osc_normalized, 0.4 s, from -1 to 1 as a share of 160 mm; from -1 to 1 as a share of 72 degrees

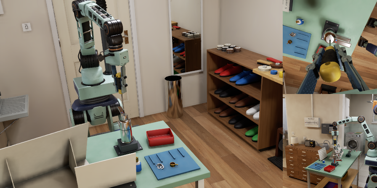R 539 42 331, -1 1 -100, -86 -51 0, 28. Base. Camera 1865 -289 838, -88 29 -37, 34 94 -8

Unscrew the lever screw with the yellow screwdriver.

[-0.019, -0.003, 0.000, -0.005, -0.003, -0.662, 0.72, 0.000, 0.000, 0.000]
